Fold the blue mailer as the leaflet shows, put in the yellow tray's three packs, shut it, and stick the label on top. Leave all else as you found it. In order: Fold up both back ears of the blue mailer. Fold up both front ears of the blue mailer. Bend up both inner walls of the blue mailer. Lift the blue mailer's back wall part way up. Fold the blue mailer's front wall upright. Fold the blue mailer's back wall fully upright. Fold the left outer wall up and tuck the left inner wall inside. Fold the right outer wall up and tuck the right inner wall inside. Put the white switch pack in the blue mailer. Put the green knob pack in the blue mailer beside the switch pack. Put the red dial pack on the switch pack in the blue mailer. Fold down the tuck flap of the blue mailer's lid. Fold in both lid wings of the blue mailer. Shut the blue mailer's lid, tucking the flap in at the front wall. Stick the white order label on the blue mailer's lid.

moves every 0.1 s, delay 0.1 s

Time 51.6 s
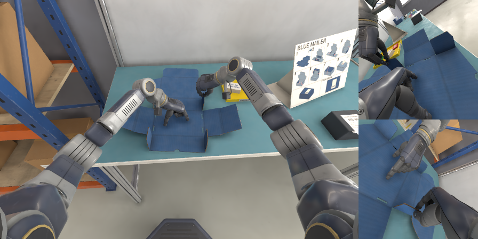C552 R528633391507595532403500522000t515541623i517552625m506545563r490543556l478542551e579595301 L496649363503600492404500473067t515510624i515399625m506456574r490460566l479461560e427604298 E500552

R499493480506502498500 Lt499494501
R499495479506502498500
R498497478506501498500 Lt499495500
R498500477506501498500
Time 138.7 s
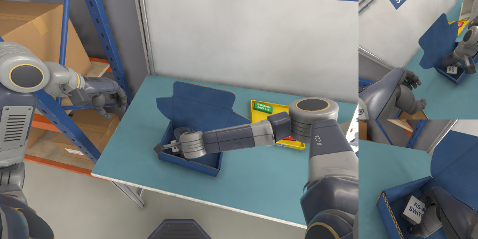C552 R499653333500600500479500598045t516506624i515587626m506544569r490540562l479540555e580577308 L449591329500600500443500418037t515479624i521427625m504428625r487427621l473426609e392596276 E500552

Rm500499504r500500502l500500502
Rr500500502
Rr500500502
Rl500500502
hold
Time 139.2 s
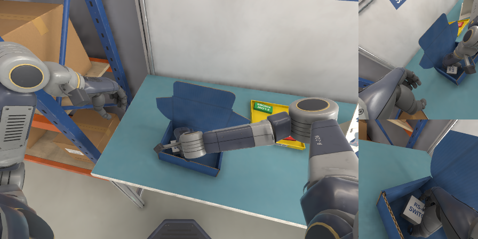C552 R499653333500600500479500598044t515506624i515587626m506543574r490540566l478539559e580577308 L449591329500600500443500418037t515479624i521427625m504428625r487427621l473426609e392596276 E500552

hold
R500495499
R500488499
R501479499
R501473499e503482503
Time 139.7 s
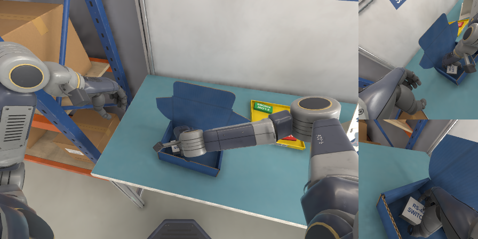C552 R499648333500600500479500598044t515506624i515587626m506543574r490540566l478539559e581575309 L449591329500600500443500418037t515479624i521427625m504428625r487427621l473426609e392596276 E500552

R500469499
R500466498
R500464497e503478502
R500461496
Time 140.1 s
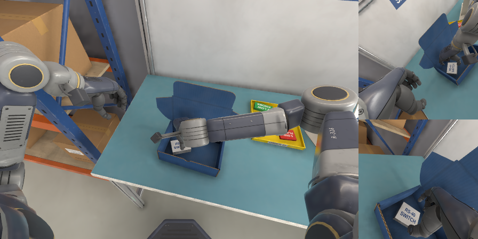C552 R499633332500600500480500598044t515506624i515587626m506543574r490540566l478539559e582565310 L449591329500600500443500418037t515479624i521427625m504428625r487427621l473426609e391596276 E500552

R498456493
R498451490e499474500
R497449488e498471500
R497449488e497472499
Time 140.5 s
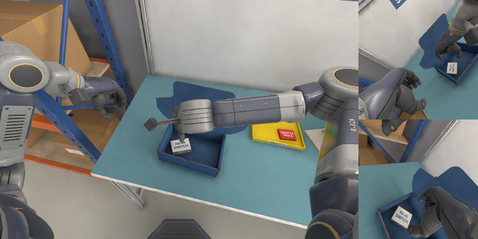C552 R498612329500600501480499598044t515506624i515587626m506543574r490540566l478539559e582554310 L449591329500600500443500418037t515479624i521427625m504428625r487427621l473426609e391596276 E500552

R497449488e496476499
R497448488e496474498
R500452487e498475496
R506457487t500503500i499496500
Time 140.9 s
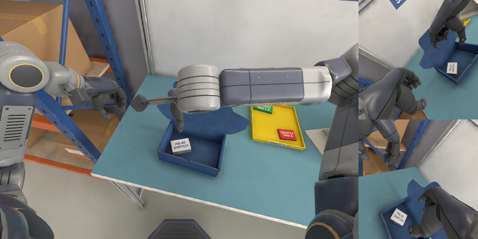C552 R497589324500600500479500598044t515506624i515587626m506543574r490540566l478539559e581542309 L449591329500600500443500418037t515479624i521427625m504428625r487427621l473426609e392596276 E500552

R520469486t500504500
R534482484500501500500t500504500i500497500
R544492484500502500500t500504500i500497500m500500499e540503477
R550498483499503500500t500501500i500499500m500501500e545512472
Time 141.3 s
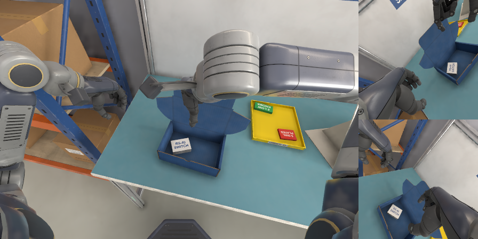C552 R510580317500600501481499598038t515510624i515583626m506543574r490540566l478539559e593540302 L449591329500600500443500418037t515479624i521427625m504428625r487427621l473426609e392596276 E500552

R552500482499503500500t500503500i500496500m500500499l501500500e545524469
R551500482500502500500t500499500i500501500m500500501e545525461
R550500483500502500500t500499500e545521450
R550500484500503499500t500499500e542521443
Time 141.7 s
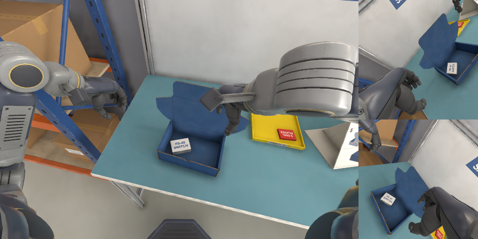C552 R533580310500600501485499599037t515511624i515582626m506544574r490540566l479539559e613549283 L449591329500600500443500418037t515479624i521427625m504428625r487427621l473426609e391596276 E500552

R548500491500504499500e534516438
R544500502499504500500e523516444
R539500518499505500500
R532500529500506500500
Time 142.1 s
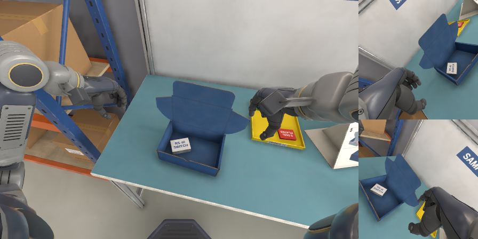C552 R552580312500600500491500600038t515511624i515583626m506544575r490540566l479539559e624558261 L449591330500600500443500418037t515479624i521427625m504428625r487427621l473426609e391596277 E500552

R518500521500504499500
R505499507
hold
R499499498
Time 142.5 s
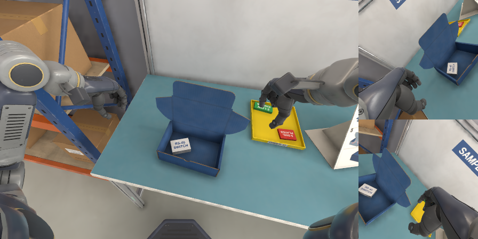C552 R557580317500600500495500600038t515511624i515583626m506544575r490540566l479539559e624559259 L449591329500600500443500418037t515479624i521427625m504428625r487427621l473426609e391596276 E500552

R502500501501501500500
R513500518500503500500
R525499535500506500500e499501503
R530500543500507500500e499500505
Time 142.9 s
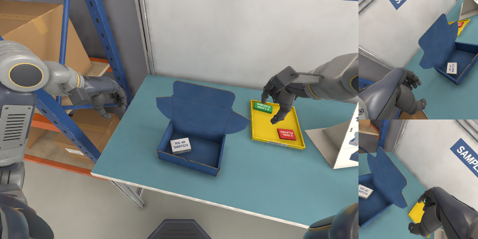C552 R563580326500600500500500600038t515511624i515583626m506544575r490540566l479539559e624560261 L449591330500600500443500418037t515479624i521427625m504428625r487427621l473426609e391596277 E500552

R531500543500508500500e498500509
R530499542501508500500e496499513
R530498542501508500500e496498514
R530499543501507500500e495496516
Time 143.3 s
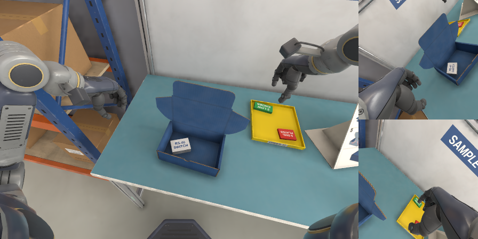C552 R577580345499600499511501599038t515511624i515583626m506544575r490540566l479539559e623560265 L449591329500600500443500418037t515479624i521427625m504428625r487427621l473426609e391596276 E500552

R530499543501507499500
R531499543501508499500
R531499543501508500500
R530499542501507500500e488494524
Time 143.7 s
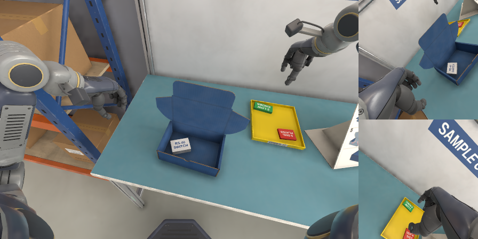C552 R590580365499600499523501597038t515511624i515583626m506544575r490540566l479539559e619558274 L449591329500600500443500418037t515479624i521427625m504428625r487427621l473426609e391596276 E500552

R530498542501507499500e486490526
R529499542501508499500
R528502540501508499500
R522512533501506500500
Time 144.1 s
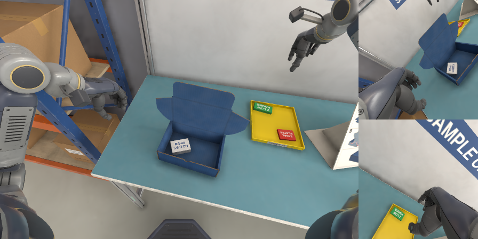C552 R604581383500600499533501594038t515511624i515583626m506544575r490540566l479539559e612556286 L449592329500600500443500418037t515479624i521427625m504428625r487427621l473426609e391596276 E500552

R516522524501504500500
R508537512
R502547503e501523498
R500551499e502525496
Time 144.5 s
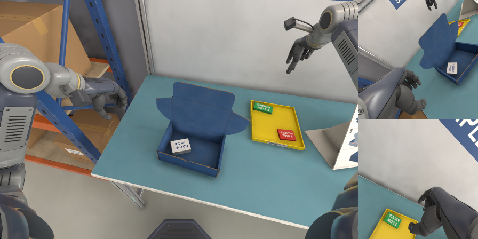C552 R608597390500600499537501593038t515511624i515583626m506544575r490540566l479539559e609562289 L449591329500600500443500418037t515479624i521427625m504428625r487427621l473426609e391596276 E500552

R500551499e500527495
R499552499e497528498
R499552499e496525498
R499550499
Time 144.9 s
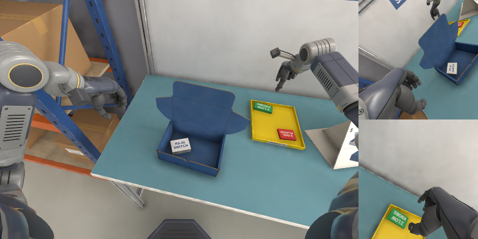C552 R608620390500600500537500593038t515511624i515583626m506544575r490540566l479539559e609574287 L449591329500600500443500418037t515479624i521427625m504428625r487427621l473426609e391596276 E500552

R499546499
R499534499
R500521498
R500509498
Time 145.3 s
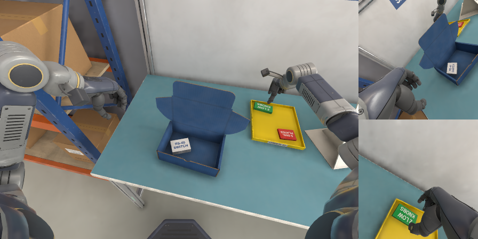C552 R608636390500600500537500593038t515511624i515583626m506544575r490540566l479539559e606581287 L449591329500600500443500418037t515479624i521427625m504428625r487427621l473426609e391596276 E500552

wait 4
R499499499
hold
R499498499
hold
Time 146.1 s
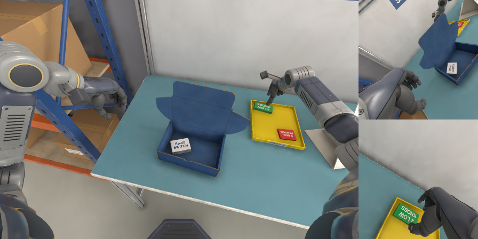C552 R608636390500600500537500593038t515511624i515583626m506544575r490540566l479539559e606582287 L449591329500600500443500418037t515479624i521427625m504428625r487427621l473426609e391596276 E500552

R499499499
hold
R499502499
R500508499500501499500
R500515498
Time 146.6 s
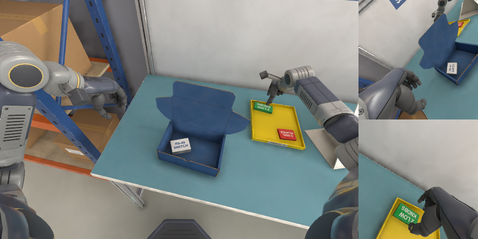C552 R608637391500600500537500593038t515511624i515583626m506544575r490540566l479539559e606582287 L449591329500600500443500418037t515479624i521427625m504428625r487427621l473426609e391596276 E500552

R499521498501501500500e496506502
R499522499e494508503
R500519499e493509504
R499514499e495505502
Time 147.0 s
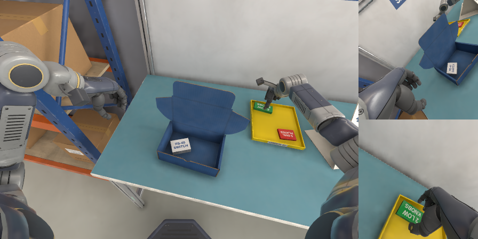C552 R608647391500600500538500592038t515511624i515583626m506544575r490540566l479539559e604586287 L449591329500600500443500418037t515479624i521427625m504428625r487427621l473426609e391596276 E500552

R500507499e497501503
R499504498e497502502
R499504496
R499506495
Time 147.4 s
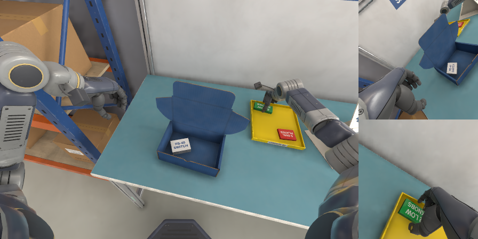C552 R608650391501600501538499593038t515511624i514583625m506544575r490540566l479539559e604587287 L449591329500600500443500418037t515479624i521427625m504428625r487427621l473426609e391596276 E500552

R498507495i501499500
R498508494i501498500
R498509493i501496500
R498510493i501494500
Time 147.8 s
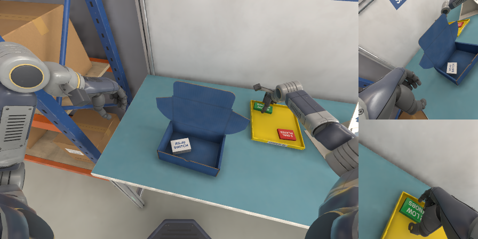C552 R608650390501600503538497593040t515511624i514587625m506544575r490540566l479539559e605588286 L449591329500600500443500418037t515479624i521427625m504428625r487427621l473426609e392596277 E500552

R498511492i501492501
R498511493t500504500i501492501
Ri501492501
Ri501493501
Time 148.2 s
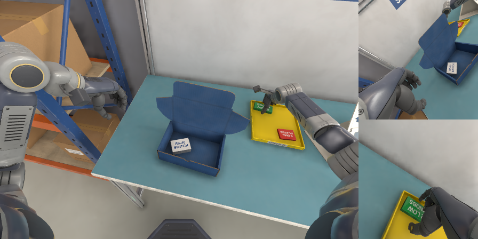C552 R607651389502600504538496592040t515512624i514591625m506544575r490540566l479539559e605589285 L449591330500600500443500418037t515479624i521427625m504428625r487427621l473426609e392596277 E500552

Rt500502500
Rt500502500
Rt500502500i501498501
Rt500502500
Rt500502500
Ri501499500
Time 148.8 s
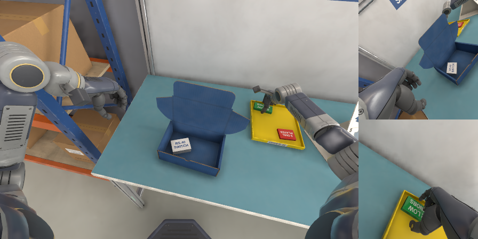C552 R607651389502600504538495593036t515517624i513593625m506544575r490540566l479539559e605589285 L449591330500600500443500418037t515479624i521427625m504428625r487427621l473426609e392596277 E500552

Rt501499500i502497501
Rt501503499i502492501m500500498r500500499l500500499
R500510496t501508499i502487501m500500497r500500497l500500497
Rt500509499i502485501m500500497
Rt500507499m500500497r500500497l501500497
Rt500505499i502485500m500500497r500500497l501500498
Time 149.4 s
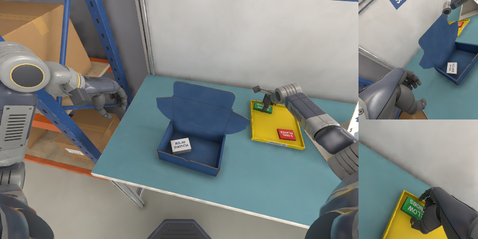C552 R607651389502600505538495592027t515525623i514590625m506544571r490540563l479540556e605589285 L449591330500600500443500418037t515479624i521427625m504428625r487427621l473426609e392596277 E500552

Rt500504499i502485500m500500497r500500497l500500498
Ri502485500m500500497r500500497l500500498
Rt500502500i502484500m500500497r500500497l500500498
Rt500502500i502484500m500500497l500501498
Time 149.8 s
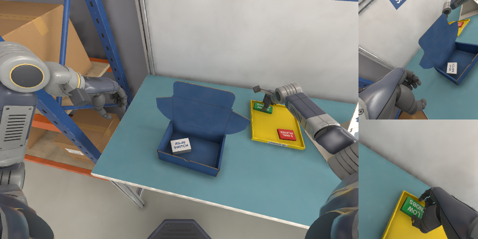C552 R607651389502600505538495592022t515529622i514589625m506544567r491540559l479540554e605589285 L449591330500600500443500418037t515479624i521427625m504428625r487427621l473426609e392596277 E500552

Rt501502500i502484500m500500497r500501498l500501498
Rt501507499i501489499m500500497
Rt501509498m500501498r499501499l500501499
Rt501510498r499501499l500501499
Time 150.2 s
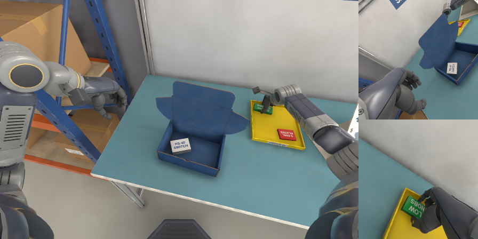C552 R607653388500600501538499593022t515526623i515581625m506544564r490541557l479541552e604589285 L449591329500600500443500418037t515479624i521427625m504428625r487427621l473426609e391596276 E500552

Rm500501499
hold
R500500499r500502499
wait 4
R500495499
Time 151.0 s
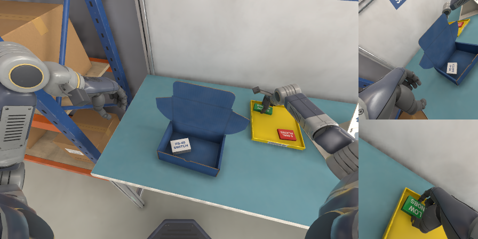C552 R607653388500600501538499593022t515527623i515582625m506545563r490543556l478542551e604589285 L449591329500600500443500418037t515479624i521427625m504428625r487427621l473426609e391596276 E500552

R500489499
R500479499
R499471498
R499464498
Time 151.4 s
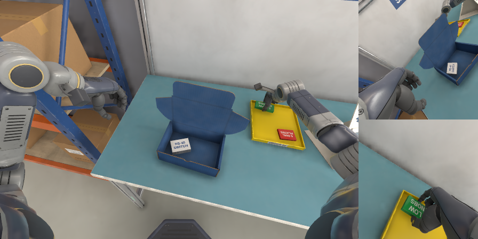C552 R607645387500600501538499593022t515527623i515581625m506545563r490543556l478542551e606586284 L449591329500600500443500418037t515479624i521427625m504428625r487427621l473426609e391596276 E500552

R499460499e507480503
R500454499e508476503
R500450499e506476504
R499447499e504476505
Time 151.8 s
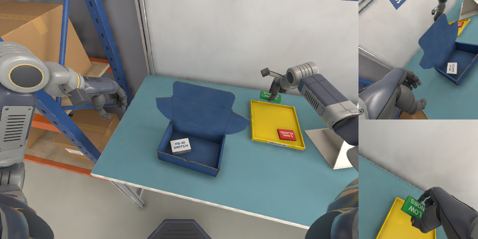C552 R607625387500600501538499592022t515527623i515581625m506545563r490543556l478542551e610577284 L449591329500600500443500418037t515479624i521427625m504428625r487427621l473426609e391596276 E500552

R499446499e503474505
R500446498
R499445499
R499446499
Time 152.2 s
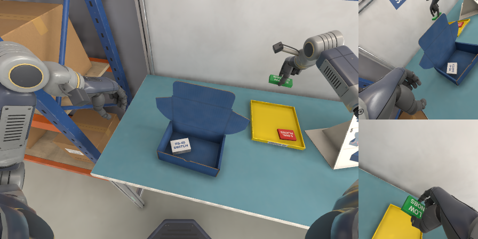C552 R607601387500600501538499593022t515527623i515581625m506545563r490543556l478542551e611566286 L449591329500600500443500418037t515479624i521427625m504428625r487427621l473426609e391596276 E500552

R499446498e496470509
R499446498e494468509
R498448498e492470509
R492456493500498500500e495476503
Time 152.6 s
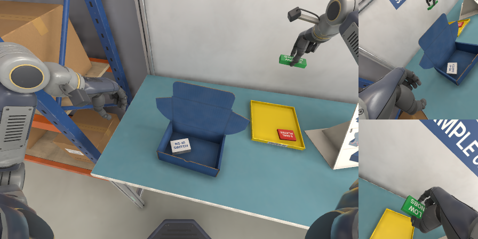C552 R606578387500600501538499593022t515527623i515581625m506545563r490543556l478542551e609553289 L449591329500600500443500418037t515479624i521427625m504428625r487427621l473426609e391596276 E500552

R484465486500496500500
R474480477500493500500
R466492469500490500500
R461498465500489500500
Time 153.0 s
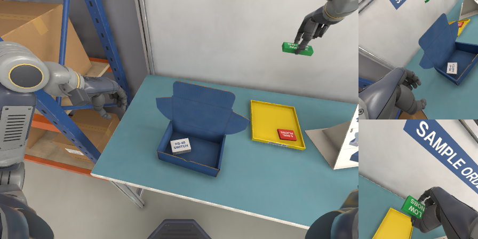C552 R596568378501600501528499596022t516527623i515581625m506545563r490543556l478542551e612549284 L449591329500600500443500418037t515479624i521427625m504428625r487427621l473426609e391596276 E500552

R459500464499488500500e509504487
R458500465499488501500e507502489
R458500465500488501500
R458500464500488500500
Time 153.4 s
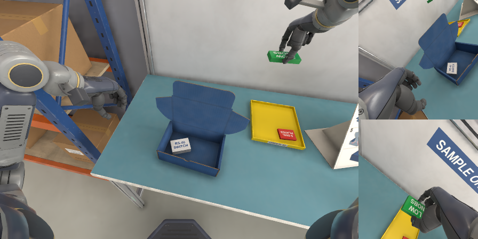C552 R577568363501600501510499599022t516527623i515581625m506545563r490543556l478542551e616551278 L449591329500600500443500418037t515479624i521427625m504428625r487427621l473426609e391596276 E500552

R458500464499488500500t502510498i500490500
R458501464499488501500e500502500
R458501465499488501500e500501501
R458500465499488501500e497499505
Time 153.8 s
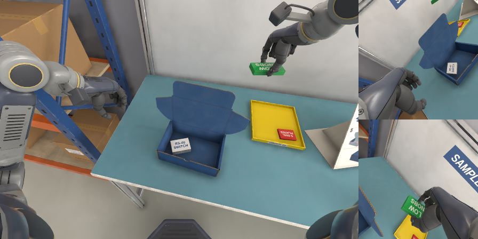C552 R559568347501600501492499600022t517527624i514582626m506545563r490543556l478542551e617552278 L449591329500600500443500418037t515479624i521427625m504428625r487427621l473426609e391596276 E500552

R458499464500488501500e494497508
R458500464500488500500e494497510
R458500465499488500500e492494513
R459500465499488500500
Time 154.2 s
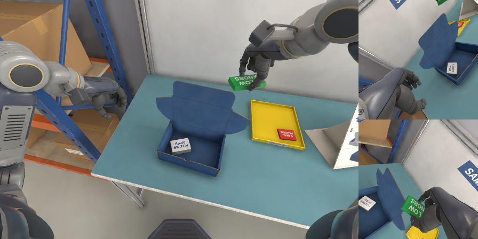C552 R540568332501600501474500596022t517527624i514582626m506545563r490543556l478542551e614550282 L449591329500600500443500418037t515479624i521427625m504428625r487427621l473426609e391596276 E500552

R460500465500489501500
R462503467500489501500
R466508472499490500500t499510497
R476520482499493500500e491502512
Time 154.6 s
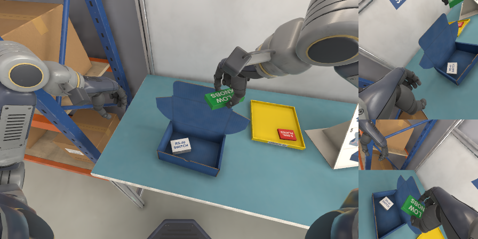C552 R524570318501600501458500591022t517527624i514582626m506545563r490543556l478542551e608547290 L449591329500600500443500418037t515479624i521427625m504428625r487427621l473426609e391596277 E500552

R488533493500496500500e499513504
R498544502500498501500e505526497
R503550507e508532493
R504552508
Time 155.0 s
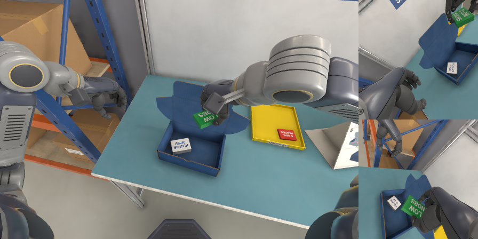C552 R521589318500600500455500589021t515527623i514582626m506545563r490543556l478542551e610556289 L449591329500600500443500418037t515479624i521427625m504428625r487427621l473426609e391596276 E500552

R504552508
R504552508e505533488
R504551508e505529487
R504549508e502527488
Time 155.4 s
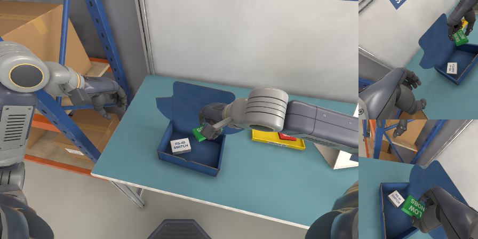C552 R522612322500600500455500589021t515527623i514582626m506545563r490543556l478542551e612571284 L449591329500600500443500418037t515479624i521427625m504428625r487427621l473426609e391596276 E500552

R503546508e500526490
R503534506
R502521503
R501510500
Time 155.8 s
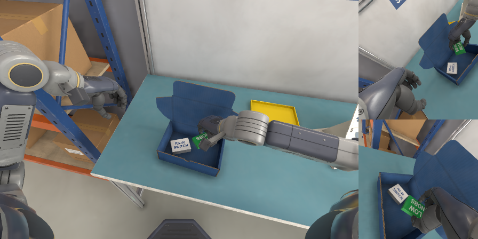C552 R523628325500600500454500589021t515527623i514582626m506545563r490543556l478542551e612580281 L449591329500600500443500418037t515479624i521427625m504428625r487427621l473426609e391596276 E500552

hold
hold
hold
R501506500
R501515499
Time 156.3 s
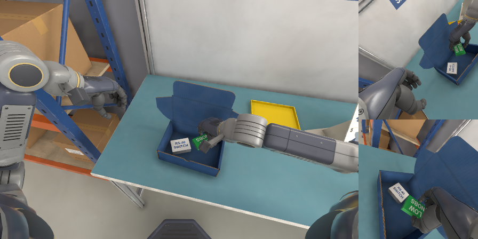C552 R524629325500600500455500589021t515527623i514582626m506545563r490543556l478542551e612581280 L449591329500600500443500418037t515479624i521427625m504428625r487427621l473426609e391596276 E500552

R501526498
R501534499e498515492
R501535499500499500500
R501532499
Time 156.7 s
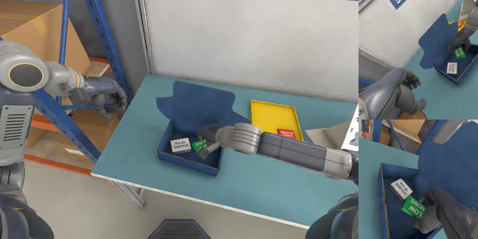C552 R524642325500600500454500589021t515527623i514582626m506545563r490543556l478542551e611588276 L449591329500600500443500418037t515479624i521427625m504428625r487427621l473426609e391596276 E500552

R500525499
R500517499
R500511499
R501506499t500507498i501492499
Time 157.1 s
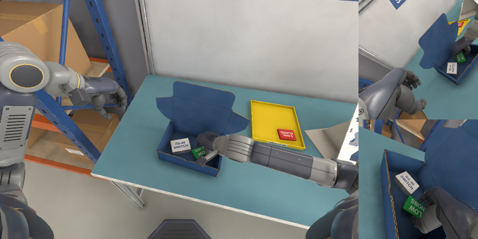C552 R524652325500600500454500589021t515527623i514582626m506545563r490543556l478542551e610593274 L449591329500600500443500418037t515479624i521427625m504428625r487427621l473426609e391596276 E500552

R500502499t500502500i500497500
Rt500499500i500501500
Rt500498500i500502500
Rt500497500i500503500
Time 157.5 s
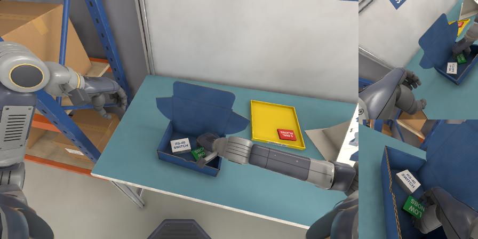C552 R524653325500600500454500589024t515525624i514583626m506545563r490543556l478542551e610593274 L449591329500600500443500418037t515479624i521427625m504428625r487427621l473426609e391596276 E500552

Rt500497500i500503500
Rt500496500m500500501r500499501l500500501
Rt500490501i500499500m500499505r500498504l500499504
Ri501497500m500500506r500499503l500499503
